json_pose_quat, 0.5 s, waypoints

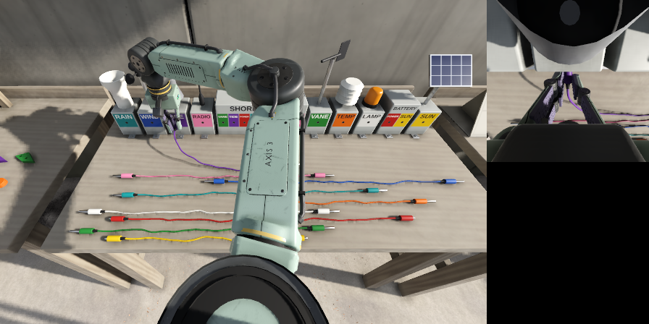R 804 234 72, 11 -1 -99, 0 -100 1, 13. Base. Head 0 50. Camera 231 0 564, 64 0 -77, 0 -100 0
{"arm": {"position": [0.804, 0.234, 0.072], "rotation": [0.004, 0.998, -0.001, 0.056], "gripper": 0.013}, "base": [0.000, 0.000, 0.000], "head": [-0.002, 0.880]}

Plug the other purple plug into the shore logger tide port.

{"arm": {"position": [0.804, 0.234, 0.074], "rotation": [0.000, 0.999, -0.002, 0.052], "gripper": 0.027}, "base": [0.001, 0.000, 0.000]}
